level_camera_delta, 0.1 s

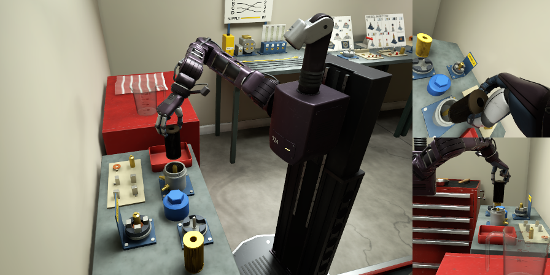R -112 470 802, 0 100 0, -75 0 -66, 45, tips 13 9 105, 20 67 105, 5 67 106, -8 34 50, -18 33 45. Base. Camera 703, 0 53 85, 100 0 0

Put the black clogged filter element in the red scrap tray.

R490505543500500500485t501504500i500497500m500497500r500501501l500501501
